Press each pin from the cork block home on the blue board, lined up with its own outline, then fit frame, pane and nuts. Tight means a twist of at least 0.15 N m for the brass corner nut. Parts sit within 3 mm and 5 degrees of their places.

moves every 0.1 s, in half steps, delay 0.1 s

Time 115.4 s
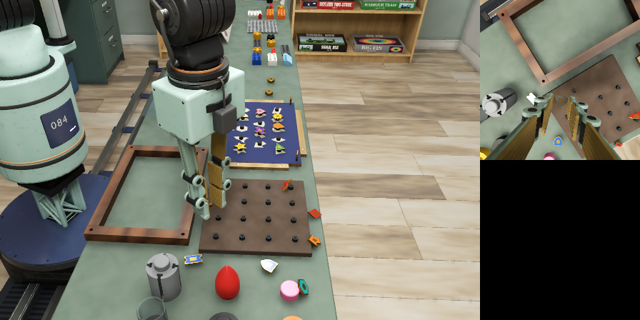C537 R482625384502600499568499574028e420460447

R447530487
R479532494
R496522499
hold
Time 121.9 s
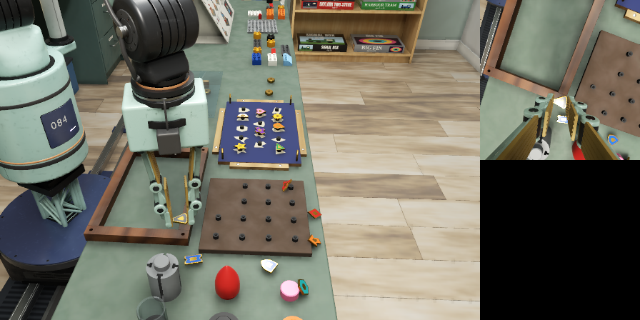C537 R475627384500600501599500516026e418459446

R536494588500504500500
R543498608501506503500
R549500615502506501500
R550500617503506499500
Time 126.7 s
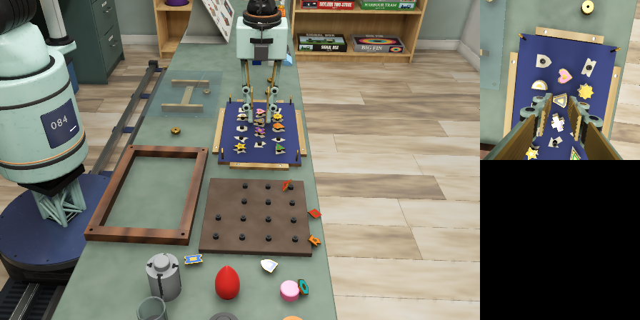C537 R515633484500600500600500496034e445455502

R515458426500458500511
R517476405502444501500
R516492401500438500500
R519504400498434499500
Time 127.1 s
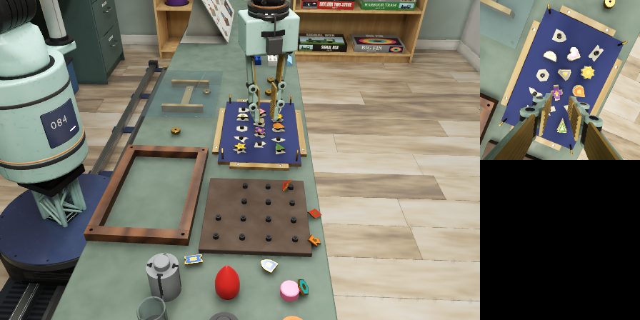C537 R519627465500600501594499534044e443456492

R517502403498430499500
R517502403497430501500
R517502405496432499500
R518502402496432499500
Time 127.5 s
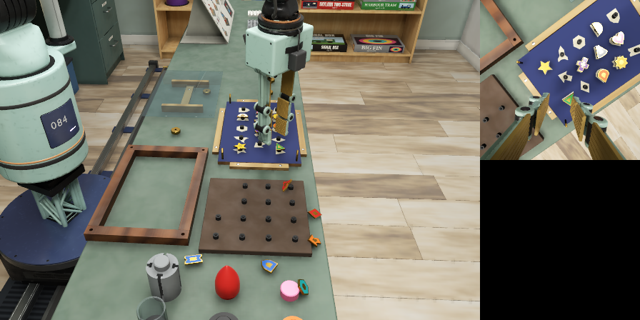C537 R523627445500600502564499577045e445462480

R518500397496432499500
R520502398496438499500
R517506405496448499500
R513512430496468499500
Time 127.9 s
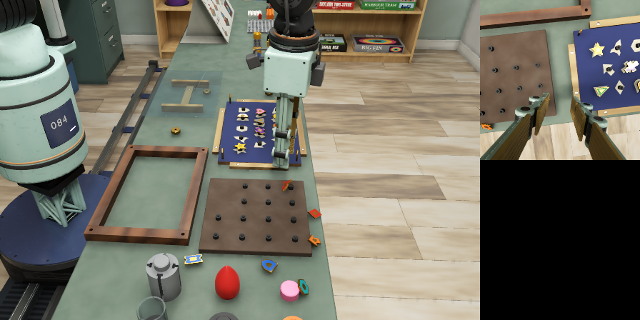C537 R527628423499600502522499598045e447469468

R508516458496486499500
R505510483
R501506496
hold
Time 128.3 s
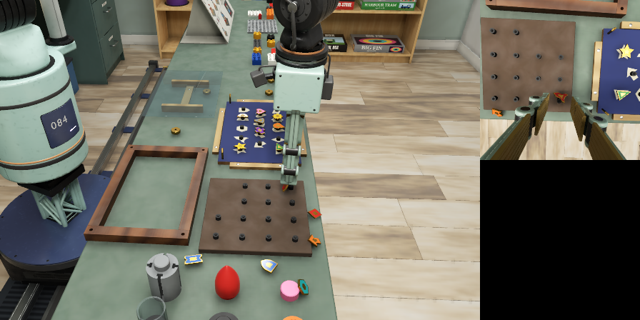C537 R528630417500600501515499599045e448473464

hold
R499514502
R499528502
R502536501500498500500
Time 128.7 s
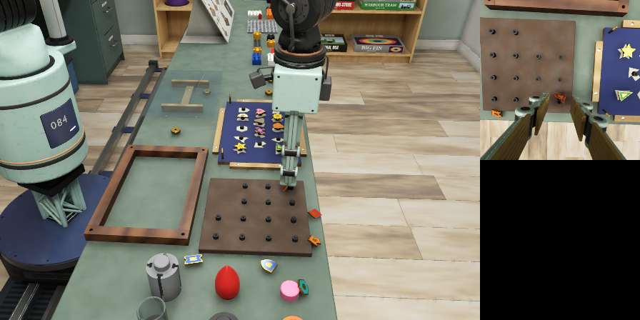C537 R528633417500600500516500599045e449474464

R502530501
R500524500
R500518500
R500510500
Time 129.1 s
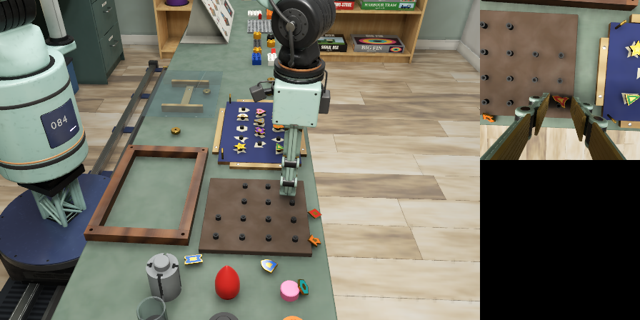C537 R528638417500600500515500599045e451477463

hold
hold
R500500500500500500486
hold
hold
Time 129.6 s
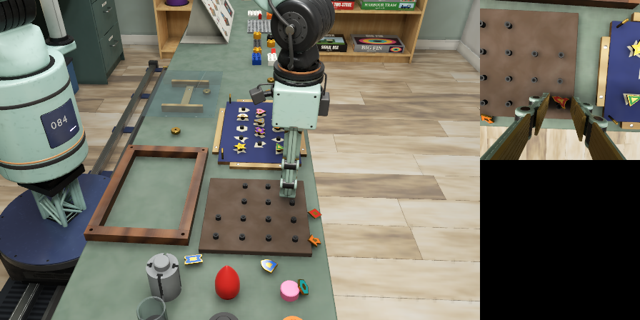C537 R528639417500600500515500599044e451477463

hold
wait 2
R500498500500500500495
R500492500
R500486500
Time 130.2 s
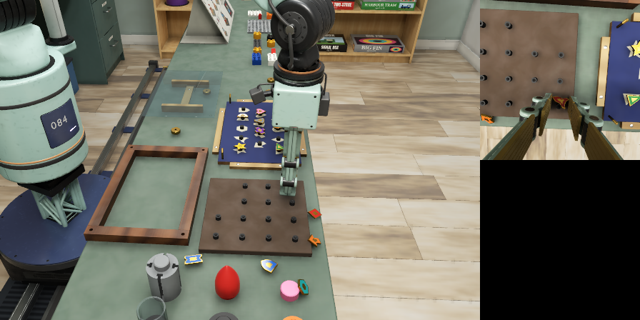C537 R528639417500600500515500599034e451476463

R500474500
R500466500
R500468500
R500478500
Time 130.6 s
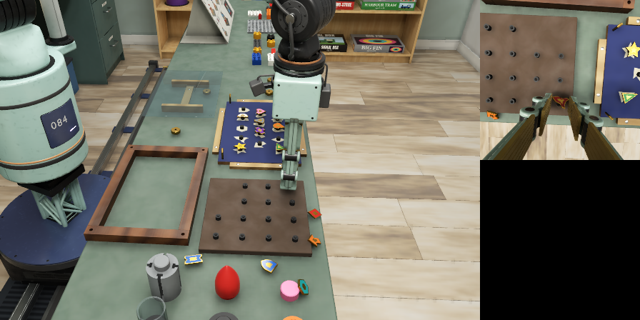C537 R528633417500600500515500599034e449473464

R500488500
hold
hold
hold
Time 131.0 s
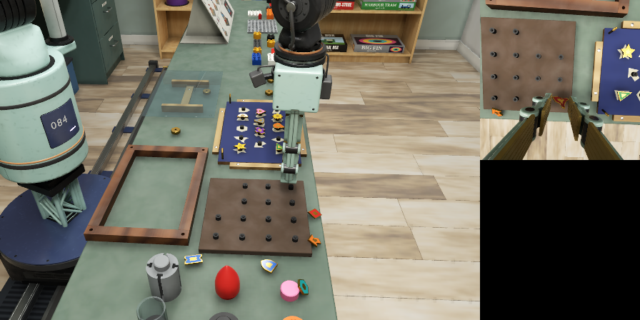C537 R528630417500600500515500599034e448472465

R497484503
R487470510
R461468527500492500500
R436480545500484500500
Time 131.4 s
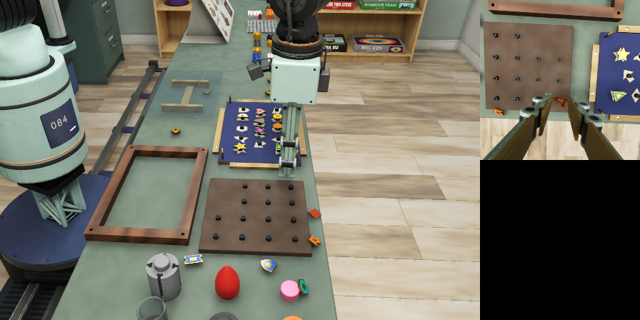C537 R524626420500600500512500599034e444467467

R417490557500474500500
R407496564501466503500
R403500569503460503500
R403500569502458505500
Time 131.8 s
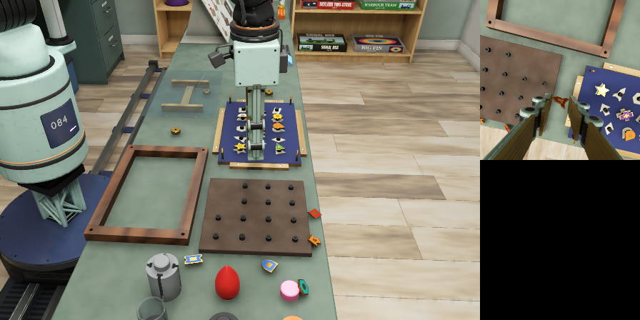C537 R504625434502600499488502599034e433454475

R404500567502460505500
R407502566502464505500
R417510557502470505500
R435522545504478506500
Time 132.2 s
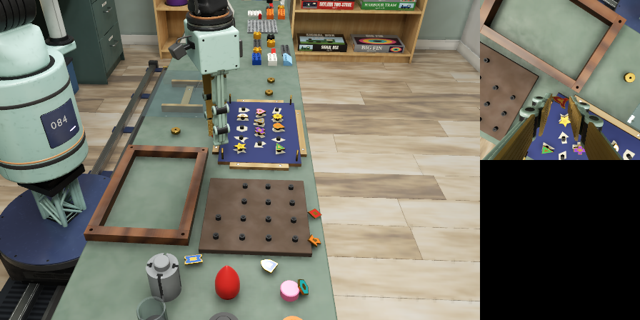C537 R484625448502600498462503592034e423444482

R462530526504488506500
R485530509503496503500
R500518500
R503506499
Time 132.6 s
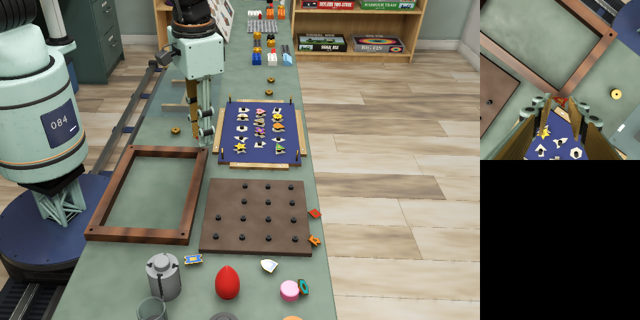C537 R479631451500600500456500590034e425446481

hold
hold
R500510500
R500520500
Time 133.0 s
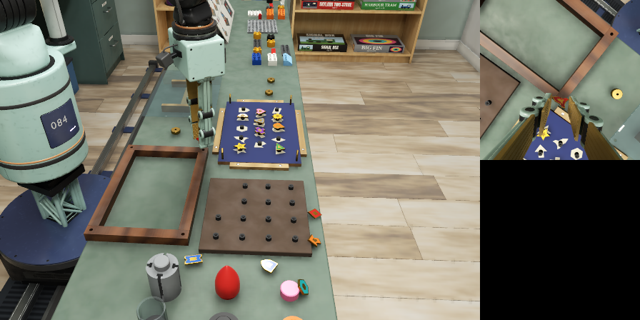C537 R479632451500600500457500590034e425446481

R503524499
R500518500
R500516500
R500510500
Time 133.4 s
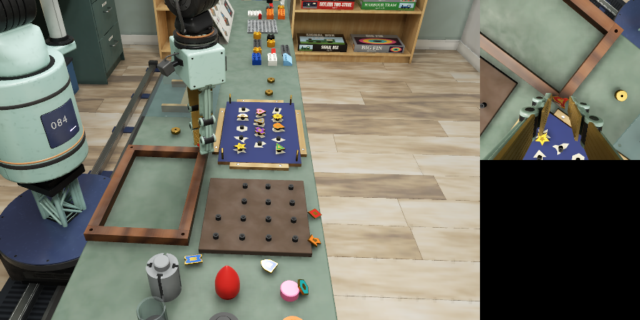C537 R479636451500600500457500590034e428449479

R500506500
R500500500500500500513
hold
R500500500
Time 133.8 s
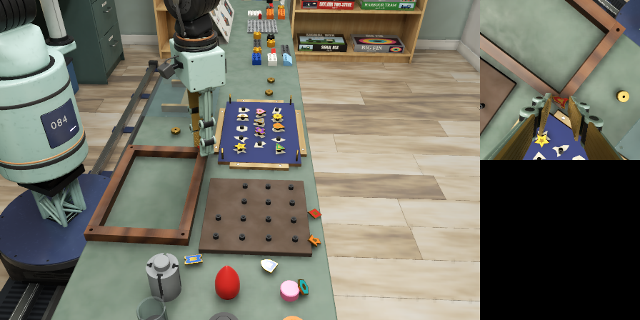C537 R479637451500600500457500590037e429449479

hold
hold
hold
R500496500
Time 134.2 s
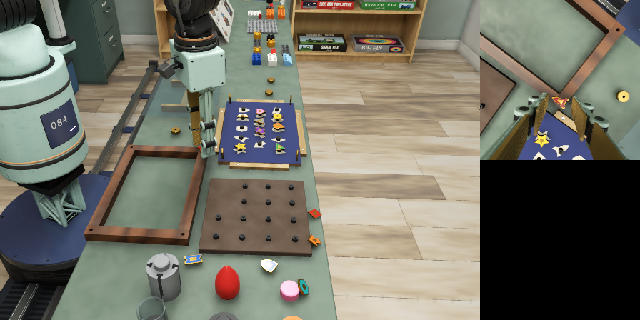C537 R479637451500600500457500590047e429449479

R500488500
R500476500
R500468500500502500500
R500470500500514500500
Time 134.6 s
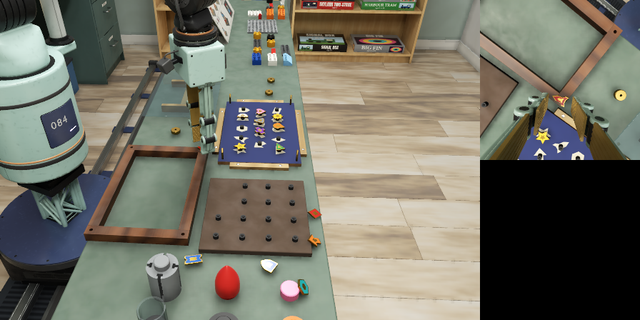C537 R479632451501600500457500590047e426446481

R501478498500530500494
R501484498500542500500
R499488497502546501500
R499494497502530501500
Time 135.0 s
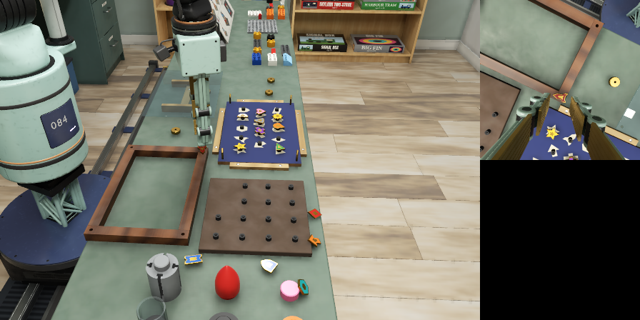C537 R479628451501600500484500599041e423444482

hold
R500502500500502500500
hold
R500500500
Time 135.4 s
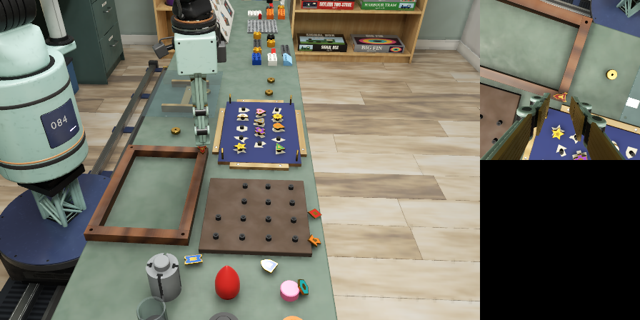C537 R479628450501600500490500599041e423444482

hold
R500502500
R498514499499496502500
R494526498499494502500
R496534499
R496530499500498500500
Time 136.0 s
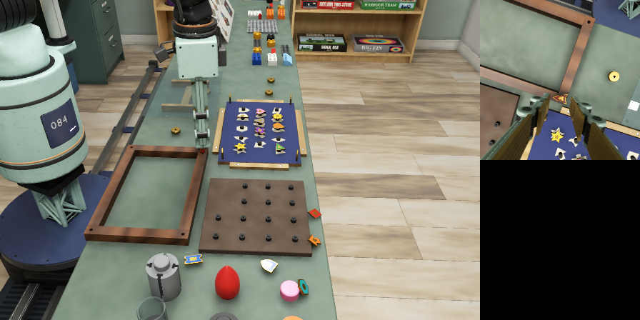C537 R479632450500600500487500599041e426447480

R500524500
R500518500
hold
hold
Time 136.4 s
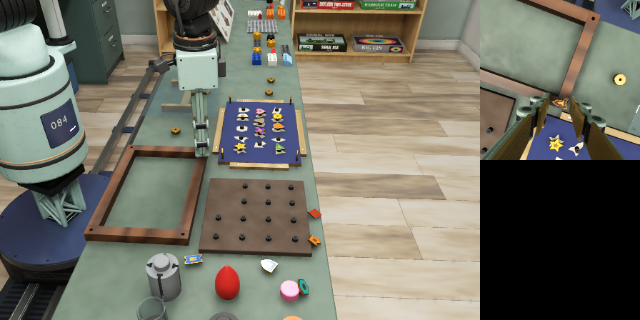C537 R479637450499600500486500599041e429449479

hold
R500500500500500500460
R500500500500500500460
R500500500500500500460
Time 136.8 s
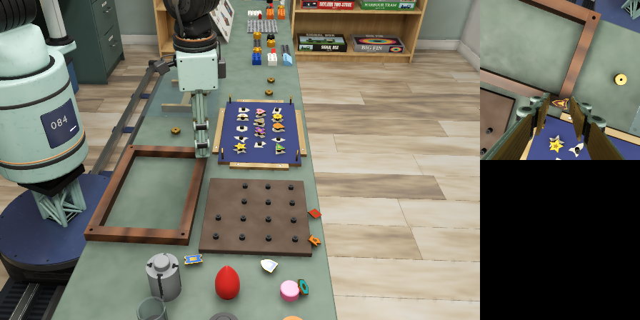C537 R479637450500600500486500599041e429449479

R500500500500500500463
hold
hold
R500496500
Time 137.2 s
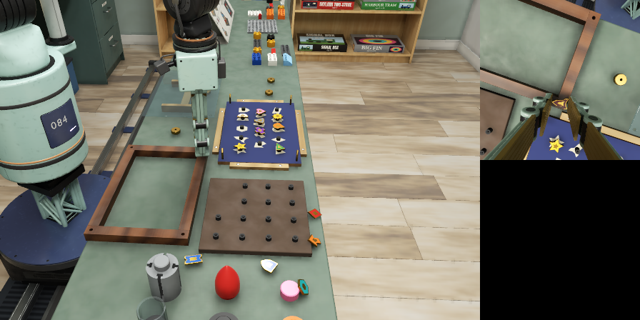C537 R479637450500600500486500599032e429449479

R500490500
R500480500
R500468500
R500466500
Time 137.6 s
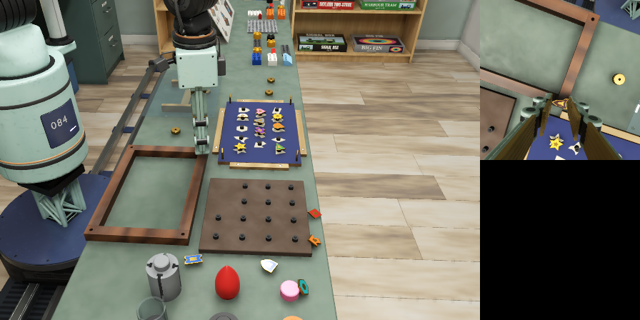C537 R479634450500600500486500599032e426447480

R500474500
R500484500
hold
hold
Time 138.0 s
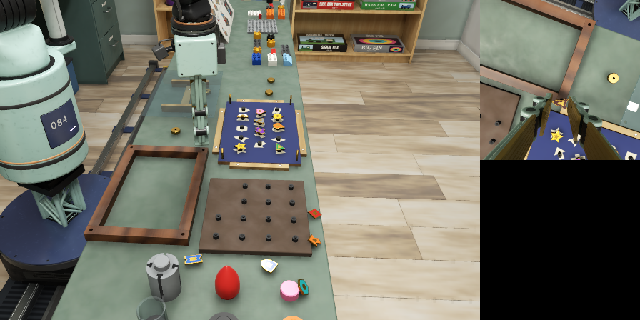C537 R479628450500600500486500599032e423444482

hold
R500500500
R502498501500502500500
R512496507500518500500
R522494515500536500500
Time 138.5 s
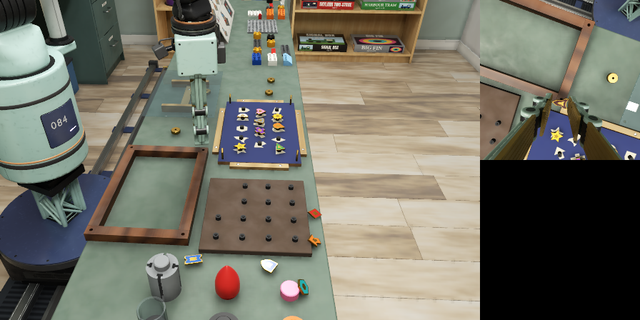C537 R479628450500600500489500599032e423444482

R525496519500550500500
R525498519500560500500
R525500519501564498500
R523500518501564498500
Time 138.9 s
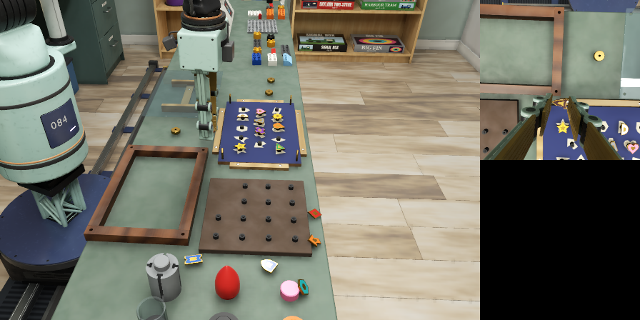C537 R484627454499600500529501596032e426445485

R522500515501564498500
R520500515501564498500
R521500513501566498500
R520498515501566498500
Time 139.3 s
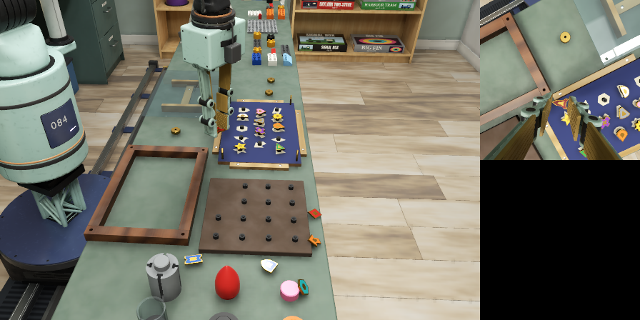C537 R489627458500600500571500570032e428446487

R520500515503564499500
R520500515502564501500
R520500515500564500500
R522500515500564500500
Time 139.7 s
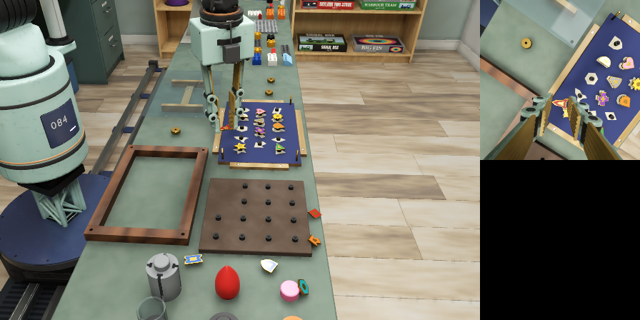C537 R494627461499600501596500527032e431447489

R524502516501564498500
R523506518501566498500
R525508519501566498500
R525510519501560498500
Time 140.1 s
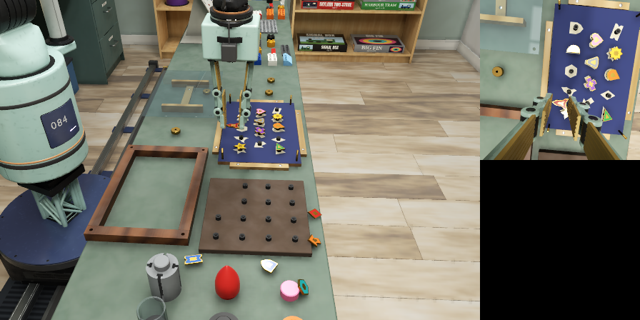C537 R498628465500600500597500477032e434449491

R520518515502540501500
R512524507500518500500
R504518501
hold
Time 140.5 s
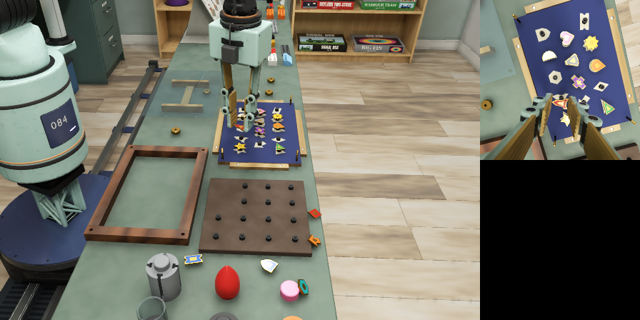C537 R502632467499600500589501454032e438452491

R500498500501500498500
hold
hold
R498510499
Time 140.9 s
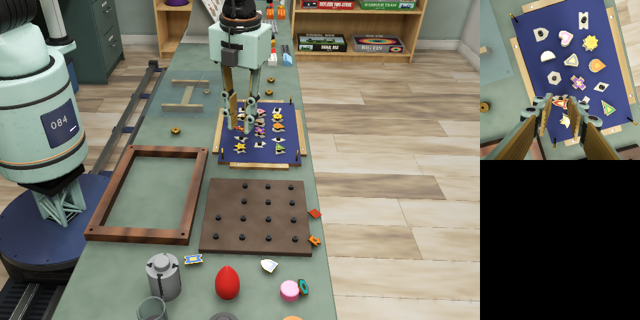C537 R502632467500600501589500454032e438452491

R498520499500502500500
R500522500
R500514500
R500512500
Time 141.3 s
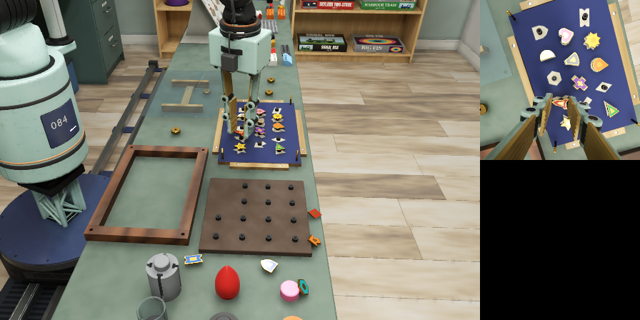C537 R502636467500600501588500453032e440454490

R500514500
R500514500
R500514500
R500512500
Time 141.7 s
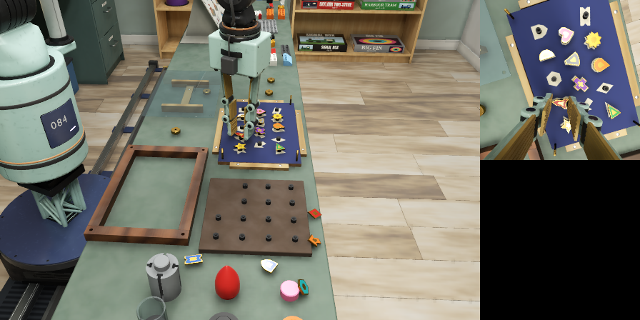C537 R502637467500600501588500453032e441454490

R500514500
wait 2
R500508500
R500504500500500500510
R500502500500500500507
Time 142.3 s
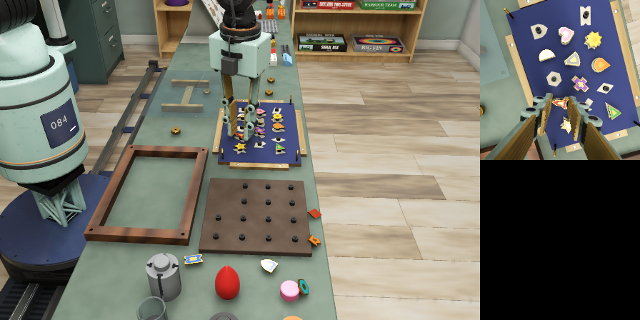C537 R502637467500600501588500453032e441454490

hold
hold
R500496500
R500480500
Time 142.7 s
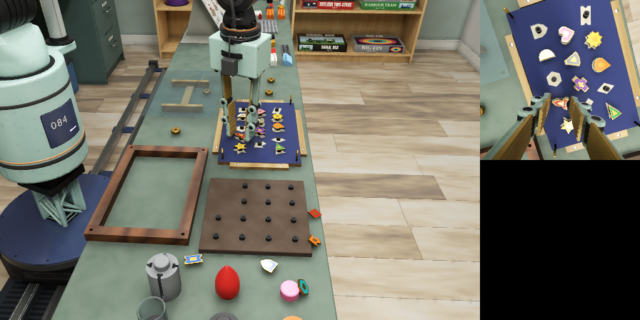C537 R502637467500600501588500453039e441454490

R503462493500498500500
R517454468500484500500
R535458439500468500487
R549474416499452502500
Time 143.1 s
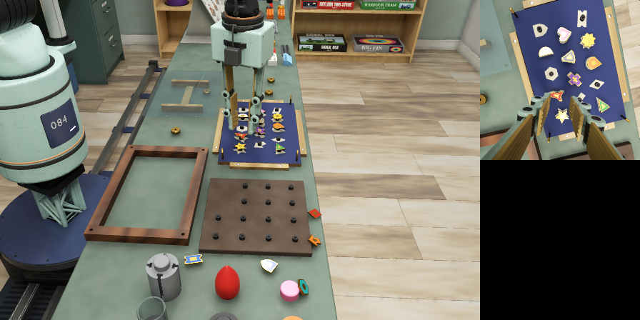C537 R506628461500600500593500464039e437452489

R557492402500440500500
R558502398500434500500
R555502401498432499500
R553502407497434497500
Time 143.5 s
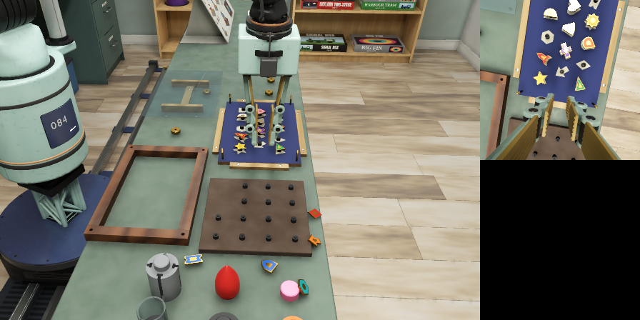C537 R518627440499600502599501511026e443461477

R553504407497434497500
R553502405497432497500
R556504404497432497500
R557504400497434497500
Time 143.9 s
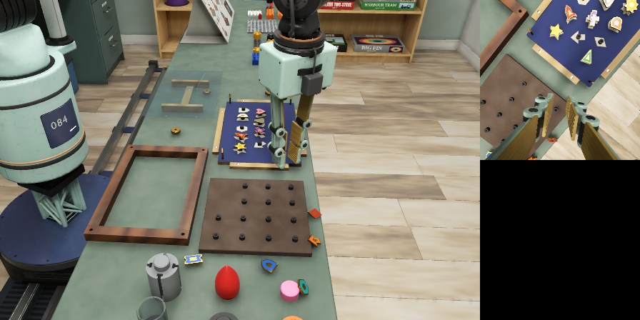C537 R530627419499600502581500558026e449472466

R558504398495438496500
R553512405495448496500
R545518421497460497500
R528528451497476497500
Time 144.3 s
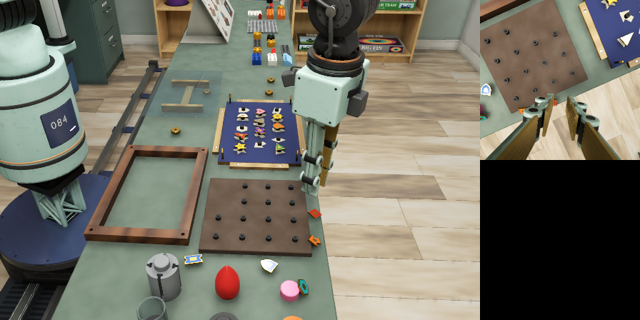C537 R541629399498600502552499585026e455488454

R513530479495490496500
R504520495
hold
R500500500
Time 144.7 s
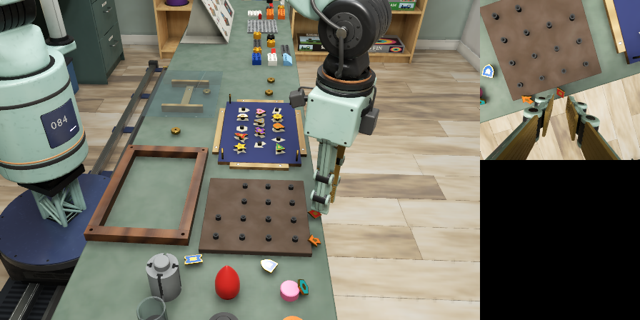C537 R543633397500600500548500588026e457491453

hold
R500504500
R500514500
R500528500
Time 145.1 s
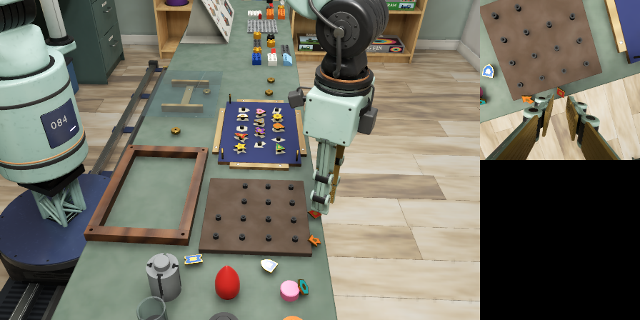C537 R543634397500600500548500588026e457491453

R500534500
R498532499
R498526499
R500518500
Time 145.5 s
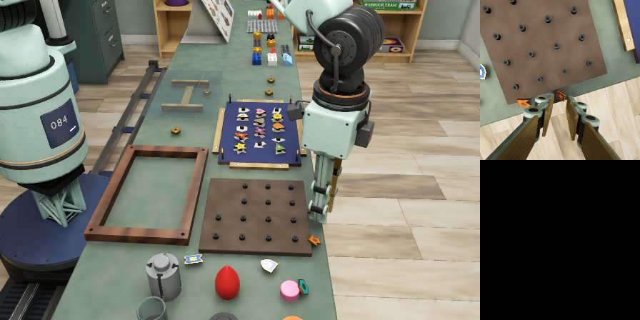C537 R542641397500600500548500588026e458494452

R500508500
hold
hold
R500498500500500500488
hold
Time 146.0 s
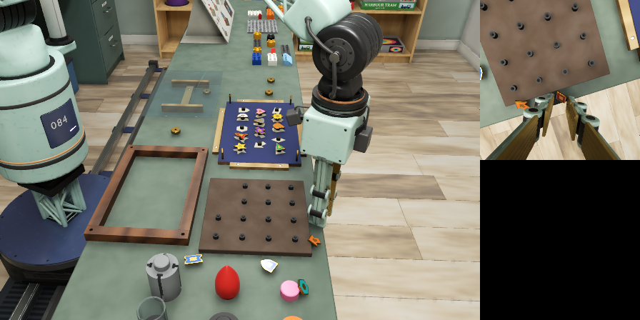C537 R542642397500600500548500588026e458495452

R500500500
hold
R500500500
R500494500
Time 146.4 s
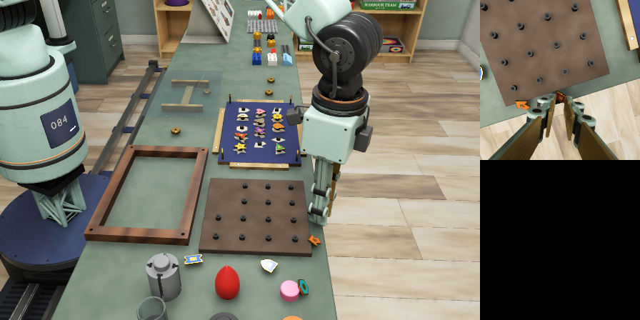C537 R542642397500600500548500588018e458495452

R500484500500500500495
R500472500
R500466500
R500470500
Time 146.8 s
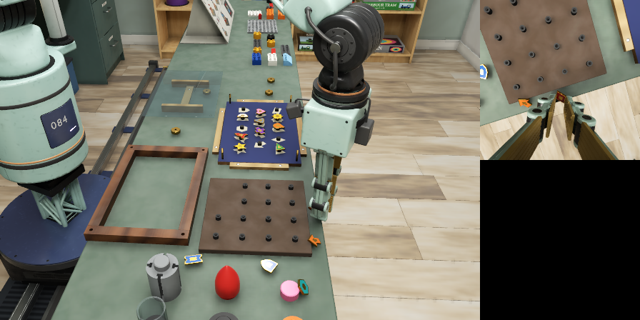C537 R542636397500600500548500588017e457492453

R500478500
R500488500
hold
hold
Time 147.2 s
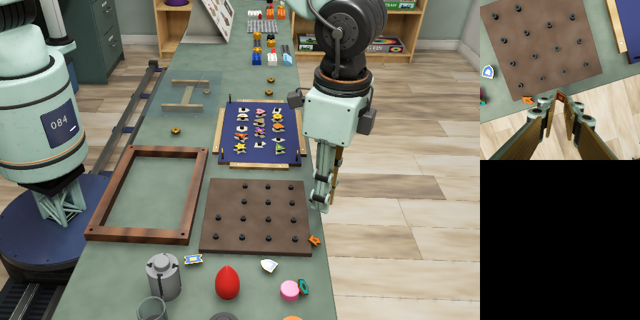C537 R542633397500600500548500588017e456490453

R500482500
R496462505500502500500
R475452520500514500500
R450458538500528500500
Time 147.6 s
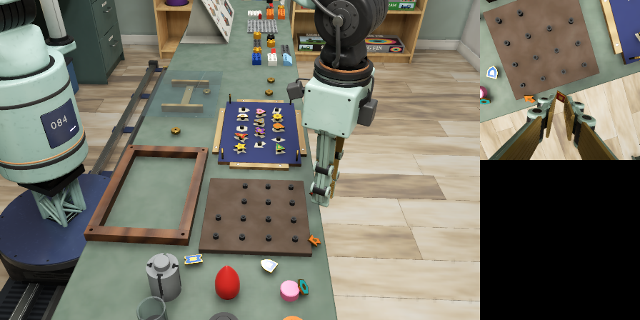C537 R540627398500600500552500585017e453485455

R427472559500540500500
R413488571501548503500
R407500575503556503500
R405500576505560504500
